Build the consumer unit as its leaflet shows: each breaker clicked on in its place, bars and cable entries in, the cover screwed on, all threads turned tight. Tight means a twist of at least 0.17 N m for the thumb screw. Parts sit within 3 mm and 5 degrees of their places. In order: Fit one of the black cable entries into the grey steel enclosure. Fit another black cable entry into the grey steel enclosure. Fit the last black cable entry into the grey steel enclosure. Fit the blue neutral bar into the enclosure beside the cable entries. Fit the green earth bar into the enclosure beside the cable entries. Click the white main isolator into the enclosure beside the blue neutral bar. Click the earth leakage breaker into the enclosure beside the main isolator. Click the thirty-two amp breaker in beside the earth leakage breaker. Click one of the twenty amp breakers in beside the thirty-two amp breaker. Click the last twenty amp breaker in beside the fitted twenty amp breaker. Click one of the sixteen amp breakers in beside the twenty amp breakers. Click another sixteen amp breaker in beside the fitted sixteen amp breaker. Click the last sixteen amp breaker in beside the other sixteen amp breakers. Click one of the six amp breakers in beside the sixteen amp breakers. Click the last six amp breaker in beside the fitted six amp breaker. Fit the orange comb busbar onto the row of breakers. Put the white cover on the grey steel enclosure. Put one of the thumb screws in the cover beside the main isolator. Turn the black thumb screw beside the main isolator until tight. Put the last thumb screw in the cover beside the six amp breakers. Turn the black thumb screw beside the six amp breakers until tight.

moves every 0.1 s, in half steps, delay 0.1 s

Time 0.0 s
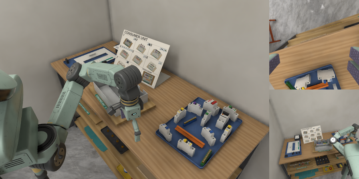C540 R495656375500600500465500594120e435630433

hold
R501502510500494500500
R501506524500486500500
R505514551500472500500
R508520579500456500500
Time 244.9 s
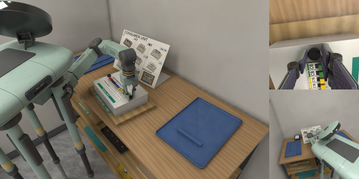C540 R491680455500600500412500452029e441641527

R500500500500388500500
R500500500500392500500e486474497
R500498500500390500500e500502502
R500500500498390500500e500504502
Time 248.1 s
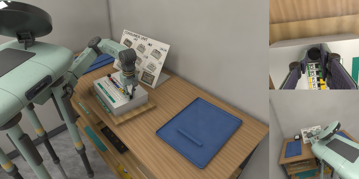C540 R491680455500600500413500452023e440639527

R500500500500390500500e486474497
R500498500500386500500e494490497
R500500500498388500500e498500500
R500500500500390500500e500502502
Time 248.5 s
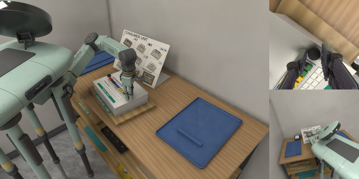C540 R491680455500600500474500403029e437633526

R500500500500406500488e500502502
R500500500500476500500
R500500500500554500500
R500500500500592500500
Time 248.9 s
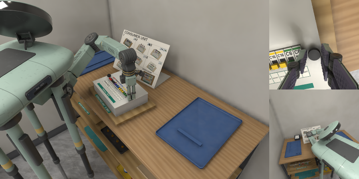C540 R491680455500600500529500404025e437634526

R500500500500598500500
R500500500500600500500e510518501
R500500500500600500492e504508500
R500500500500598500500e500500500
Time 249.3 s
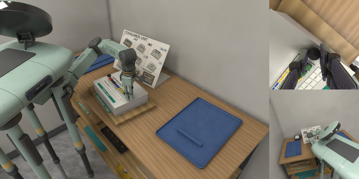C540 R491680455500600500459500409023e440640527

R500500500500592500500
R500500500500556500500
R500500500500520500500
hold
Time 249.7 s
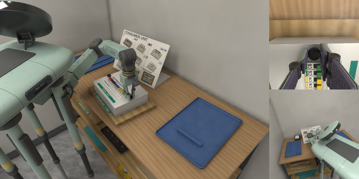C540 R491680455500600500414500449023e441643527

hold
hold
hold
R500500500500458500510
R500500500500416500506
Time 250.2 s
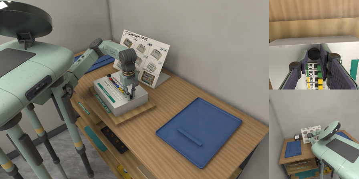C540 R491680455500600500415500447023e442643527

R500500500500402500500
R500500500500404500500
R500500502500402500500e484472496
R500498502500400500500e492488499
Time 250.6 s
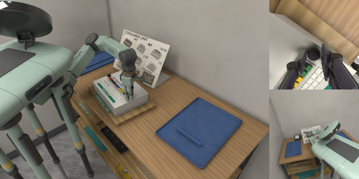C540 R491680455500600500472500404029e437633526

R500500500500402500500e502506502
R500500500500416500488e500502500
R500500500500490500500
R500500500500566500500
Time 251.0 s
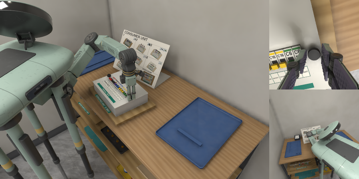C540 R491680455500600500533500406027e436632526

R500500498500604500500
R500500500500610500500
R500500500498610500492e512524503
R500500500498610500500e498500502
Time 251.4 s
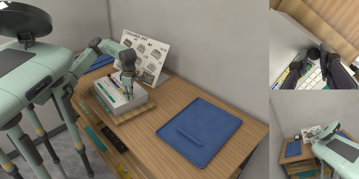C540 R491680455500600500460500408023e440640527

R500500500500612500500e500500500
R500500500500594500510e494490499
R500500500500520500506e482466496
R500500500500436500500
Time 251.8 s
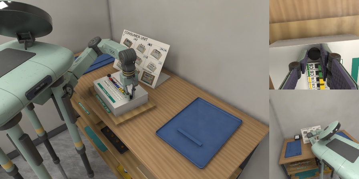C540 R491680455500600500410500456026e440640527

R500500500500398500500e479458494
R500500500500388500500e488478497
R500500500498388500500e498498500
R500500500500388500500e502504502
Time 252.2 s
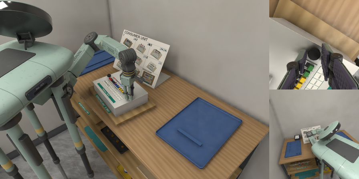C540 R490680455500600500464500407029e436632526

R500500500500392500500e504504500
R500500500500406500488e502504500
R500500500500480500500e512524503
R500500500500564500500
